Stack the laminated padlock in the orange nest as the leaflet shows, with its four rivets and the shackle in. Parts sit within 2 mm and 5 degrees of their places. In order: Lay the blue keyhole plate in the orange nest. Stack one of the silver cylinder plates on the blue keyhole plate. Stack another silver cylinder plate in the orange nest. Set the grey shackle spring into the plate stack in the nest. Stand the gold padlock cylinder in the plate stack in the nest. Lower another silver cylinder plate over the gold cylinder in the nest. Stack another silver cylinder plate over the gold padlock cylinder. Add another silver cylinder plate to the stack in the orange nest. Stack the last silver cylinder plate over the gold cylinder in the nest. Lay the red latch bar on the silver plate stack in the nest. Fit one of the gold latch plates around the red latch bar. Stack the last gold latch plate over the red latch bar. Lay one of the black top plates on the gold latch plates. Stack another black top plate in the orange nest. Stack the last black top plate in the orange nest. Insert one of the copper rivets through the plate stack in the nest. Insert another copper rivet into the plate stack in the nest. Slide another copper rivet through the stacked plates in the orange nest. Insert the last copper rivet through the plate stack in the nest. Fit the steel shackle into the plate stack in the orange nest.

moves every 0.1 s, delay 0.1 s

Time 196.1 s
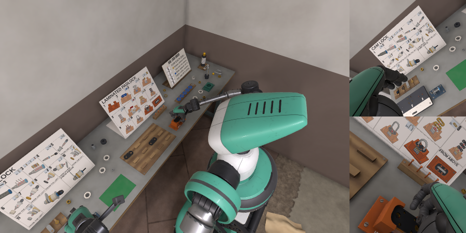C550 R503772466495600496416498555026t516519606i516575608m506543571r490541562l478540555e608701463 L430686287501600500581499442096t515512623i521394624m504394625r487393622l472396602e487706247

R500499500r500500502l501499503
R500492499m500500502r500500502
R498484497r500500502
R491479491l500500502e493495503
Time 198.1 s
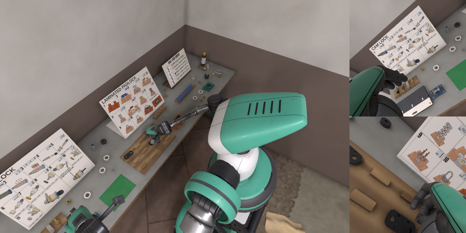C550 R463773426500600500418500557026t516518606i516575608m506543574r490540566l478539560e560716451 L430686287501600500581499442096t515512623i521394624m504394625r487393622l472396602e487706247

hold
R500503501
R500506501
R500509500500501500500
R500511500
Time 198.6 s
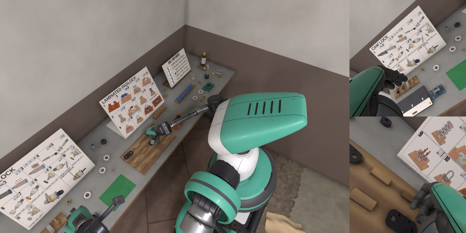C550 R462775426500600500418500557026t516518606i516575608m506543574r490540566l478539560e560717450 L430686287501600500581499442096t515512623i521394624m504394625r487393622l472396602e487706247

R500510500
R500507500
hold
R501501500
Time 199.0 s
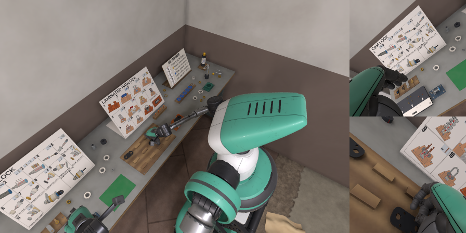C550 R462778426500600500418500558026t516518606i516575608m506543574r490540566l478539560e560719450 L430686287501600500581499442096t515512623i521394624m504394625r487393622l472396602e487706247

Rt500502500i500497500
Rt501504500i501495500
hold
Rt501503500i501495500
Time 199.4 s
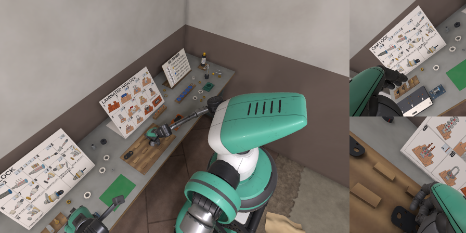C550 R463779426500600500418500558022t516521606i517572608m506543574r490540566l478539560e560719450 L430686287501600500581499442096t515512623i521394624m504394625r487393622l472396602e487706247

Ri500495500
Ri500495500
Rt500503500i500495500
Rt500504500i500501500
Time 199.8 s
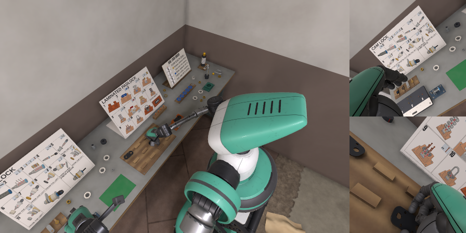C550 R463779426500600500418500558017t517523606i517566608m506543574r490540566l478539560e560719450 L430686287501600500581499442096t515512623i521394624m504394625r487393622l472396602e487706247

Rt500502499i500499499
Rt500503499i501496498m500500497r500500497l501501498
R500500500t500502499
R500496500i501494498m500500497r500500497l501501497
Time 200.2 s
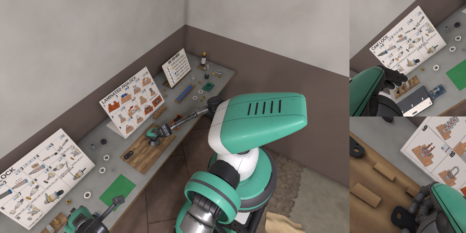C550 R463778426500600500418500558016t517525606i517567608m506543572r490540564l479539558e560719450 L430686287501600500581499442096t515512623i521394624m504394625r487393622l472396602e487706247

R500492500t500502499m500500497r500500497
R500487501m500500497l500500498
R502482502m500500497r500500497l500500498e500490506
R507476507
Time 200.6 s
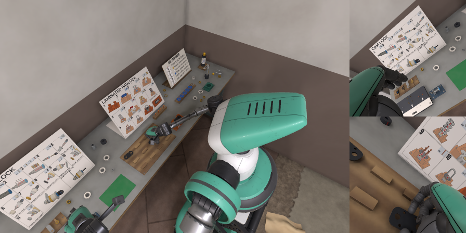C550 R463774427500600500418500558016t517525607i517566608m506543568r490540561l479540555e560717451 L430686287501600500581499442096t515512623i521394624m504394625r487393622l472396602e487706247

R514473514m500500497r500501498l501501498
R524479524
R532487532
R537494537500500500500m500501498r500501498l500501498
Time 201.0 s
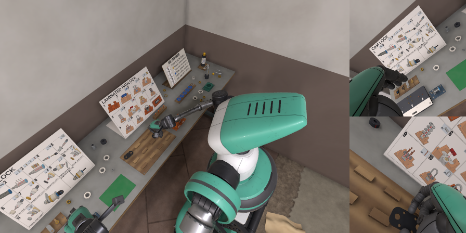C550 R472765436500600500418500558016t517525607i517566608m506543566r490541559l479541554e571712458 L430686287501600500581499442096t515512623i521394624m504394625r487393622l472396602e487706247

R537497538e545486516
R538499538501500500500e546484513
R538499537e546484510
R537500537e544484506
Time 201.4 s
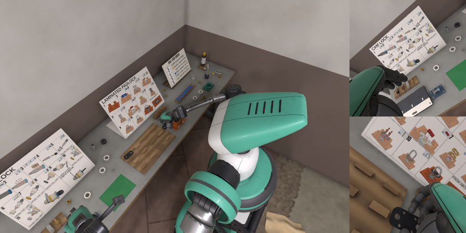C550 R488764452499600501418498558016t517525607i517566608m506544564r490541557l479542552e590706463 L430686287501600500581499442096t515512623i521394624m504394625r487393622l472396602e487706247

R535500535500500500500e541483503
R530502531
R525507523
R515510515
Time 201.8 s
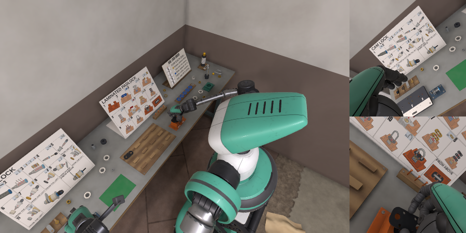C550 R501765464498600501418498558016t517525607i517566608m506544564r490541557l479542552e605700464 L430686287501600500581499442096t515512623i521394624m504394625r487393622l472396602e487706247

R507512508
R502509503
hold
hold
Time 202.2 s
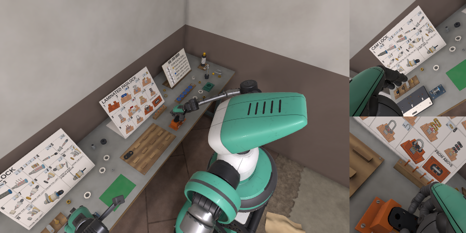C550 R503769467499600501418498558016t517525607i517566608m506544564r490541557l479542552e607700463 L430686288501600500581499442096t515512623i521394624m504394625r487393622l472396602e487706247

hold
R500500500498500502500t500503498i501495499r500501500
R500501501496501503500
R501501502494501504500
R500502502493501505500
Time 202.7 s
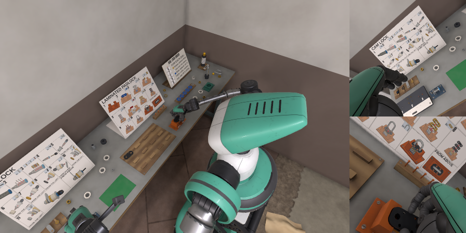C550 R503769467496600497419498558016t517525607i518567608m506544564r490542557l479542552e608700463 L430686287501600500581499442096t515512623i521394624m504394625r487393622l472396602e487706247

R500502501493501505500
R500501501495501504500
hold
hold
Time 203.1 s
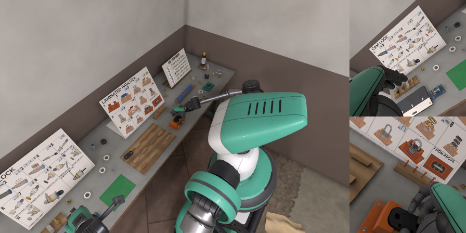C550 R503770467489599489420498560016t517525607i518567609m506544564r490542557l479542552e610699463 L430686287501600500581499442096t515512623i521394624m504394625r487393622l472396602e487706247

hold
R500500499499500500500
R501500498
R501501498
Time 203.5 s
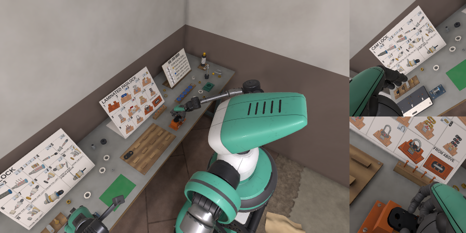C550 R503770466489599488420498560016t517525607i518567609m506544564r490542557l479542552e610699463 L430686287501600500581499442096t515512623i521394624m504394625r487393622l472396602e487706247

R500502499500500501500
R500503500
R500503500
R500503500
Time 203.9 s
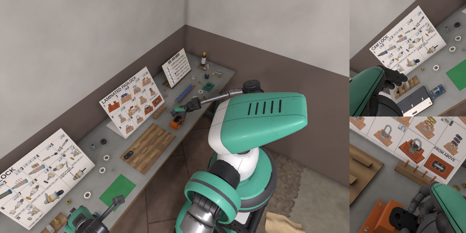C550 R503771466488599488420497560016t517525607i518567608m506544564r490542557l479542552e610700463 L430686287501600500581499442096t515512623i521394624m504394625r487393622l472396602e487706247

hold
hold
hold
R500498500
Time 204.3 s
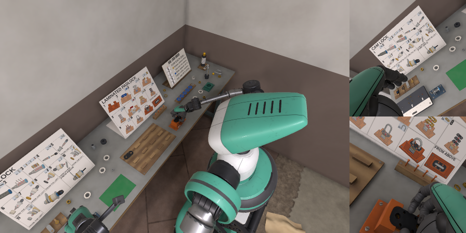C550 R503771466488599488420498560016t517525607i518567609m506544564r490542557l479542552e610700463 L430686287501600500581499442096t515512623i521394624m504394625r487393622l472396602e487706247

R500496500
R500494501
R500494500
hold
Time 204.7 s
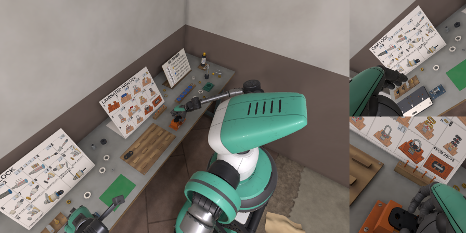C550 R503770466488599488420498560016t517525607i518567609m506544564r490542557l479542552e610699463 L430686288501600500581499442096t515512623i521394624m504394625r487393622l472396602e487706247

hold
hold
R500501500500501500500
R500502500501502500500
R500503500
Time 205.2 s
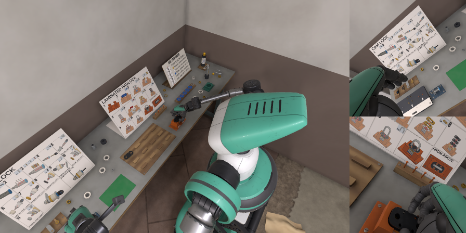C550 R503770466488599489421497561016t517525607i518567609m506544564r490542557l479542552e610699463 L430686287501600500581499442096t515512623i521394624m504394625r487393622l472396602e487706247

R500503499
R500503499
R500502500
R500502500
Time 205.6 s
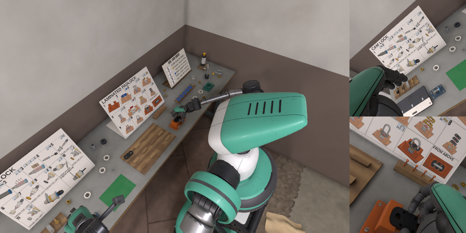C550 R503771466488599489421497561016t517525607i518567609m506544564r490542557l479542552e610700463 L430686287501600500581499442096t515512623i521394624m504394625r487393622l472396602e487706247

R500502500
hold
hold
Rt500501500i500497499
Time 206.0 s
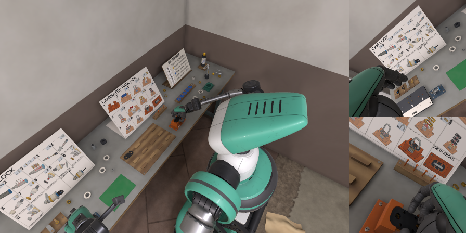C550 R503771466488599489421497561016t517525606i518567609m506544564r490542557l479542552e610700463 L430686287501600500581499442096t515512623i521394624m504394625r487393622l472396602e487706247

Rt500500501i500499500
Rt500499500i500501500
Rt500498500i500502500
Rt500497500i500503500
Rt500496500i500504500
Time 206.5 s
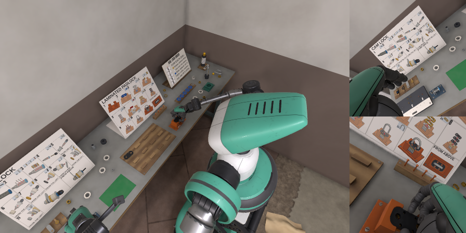C550 R503772466488599489421497561018t517524607i517568609m506544564r490542557l479542552e610700463 L430686287501600500581499442096t515512623i521394624m504394625r487393622l472396602e487706247

R500499500t499494500i499507499m500499504r500499502l500499501
Rt499497500i499505499m500500506r500499504l500500503
Rm500499507l500499504
Rm500500506
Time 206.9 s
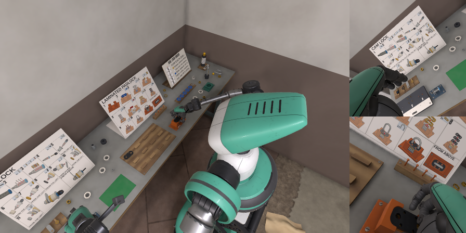C550 R503772466488599489421497561026t516519607i517575608m506544569r490541560l478541554e610700463 L430686287501600500581499442096t515512623i521394624m504394625r487393622l472396602e487706247

R500495500r500500502
R499487499m500500503r500500502l500500502
R492480494500501500500
R483479485r500500502
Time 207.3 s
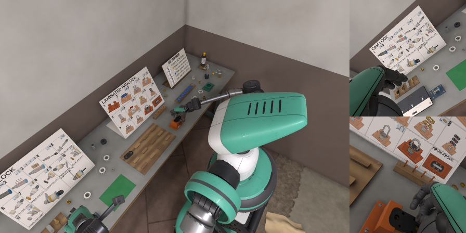C550 R502768466488599490421497561026t516519607i516575608m506543574r490541563l478540557e610699463 L430686288501600499581499442096t515512623i521394624m504394625r487393622l472396602e487706247

R472485476501501499500r500500502l500500501
R463494469502501498500e459515503
R458501464502501498500r500500502e450517500
R457502462502501498500r500499501l500499501
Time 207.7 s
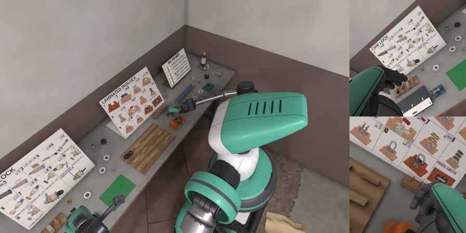C550 R490763455490599491422498562025t516519607i516575608m506543574r490541565l478540558e594705464 L430686287501600499581499442096t515512623i521394624m504394625r487393622l472396602e487706247

R457502462502501498500r500499501l501499502
R458503462502501498500
R457503463502501499500
R457503463502501499500e448508478
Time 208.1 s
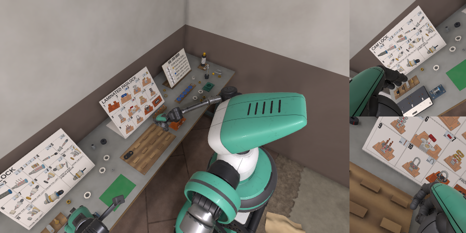C550 R471765440493600494423499563025t516519607i516575608m506543574r490540566l479539560e571712458 L430686287501600499581499442096t515512623i521394624m504394625r487393622l472396602e487706247

R458503463502501498500e448504474
R458502462502501498500e450503470
R458503462502501499500e452503465
R457503463502501499500e454500461
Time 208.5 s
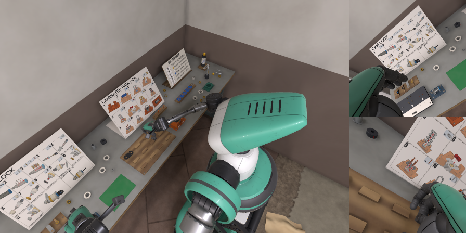C550 R453766424496600496424500564025t516519607i516575608m506543574r490540566l479539560e549714445 L430686287501600499581499442096t515512623i521394624m504394625r487393622l472396602e487706247

R457502463502501499500e456497456
R458502463502501499500e459494451
R462504466502500499500e464489451
R468507472501500499500e471486454
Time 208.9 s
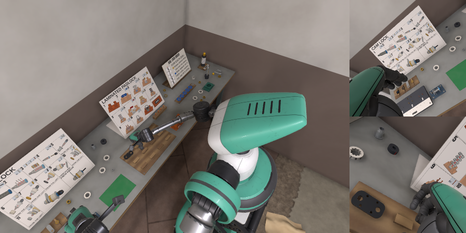C550 R435767409499600499424500566025t516519607i516575608m506543574r490540566l479539560e531711426 L430686287501600499581499442096t515512623i521394624m504394625r487393622l472396602e487706247

R477510481e480491462
R487513490501500500500e490499474
R495512497e496502486
R499506500
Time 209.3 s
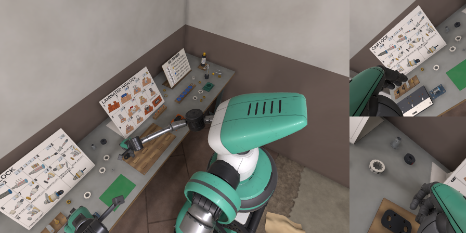C550 R427772401501600500425500566025t516519607i516575608m506543574r490540566l479539560e525709413 L430686287501600499581499442096t515512623i521394624m504394625r487393622l472396602e487706247

hold
hold
hold
R500503500
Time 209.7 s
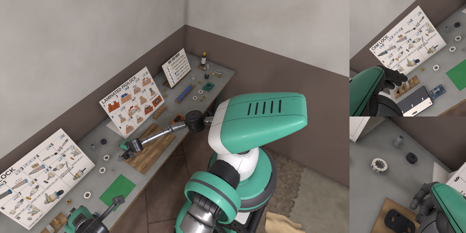C550 R427773401500600500424500565025t516519607i516575608m506543574r490540566l479539560e526709413 L430686287501600500581499442096t515512623i521394624m504394625r487393622l472396602e487706247

R500507500
R500510500500501500500
R500511500
R500509500
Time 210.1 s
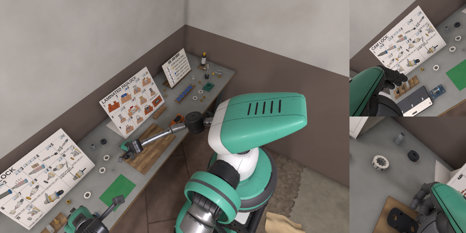C550 R427777401500600500425500566025t516519607i516575608m506543574r490540566l479539560e525710411 L430686287501600500581499442096t515512623i521394624m504394625r487393622l472396602e487706247

R500506500
R500503500
hold
hold
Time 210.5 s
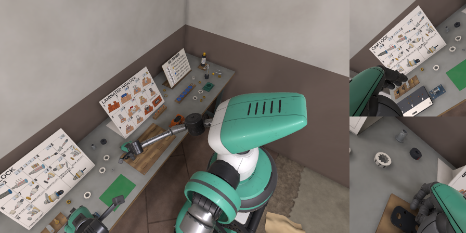C550 R427779402500600500425500566025t516519607i516575608m506543574r490540566l479539560e525711410 L430686287501600500581499442096t515512623i521394624m504394625r487393622l472396602e487706247

Rt500502500i500497500
Rt501505500i501495500
Ri501495500
Ri500495500
Ri500495500
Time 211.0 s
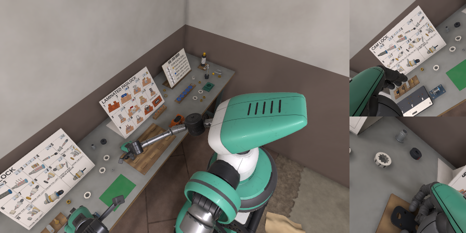C550 R427779401500600500425500566018t517524607i517570608m506543574r490540566l479539560e525711410 L430686287501600500581499442096t515512623i521394624m504394625r487393622l472396602e487706247

Rt500502500i500495500
Rt500502500i500497500
Rt500500499m500500499l500500499
Rt500502498i501497498m500500497r500500497l500500497
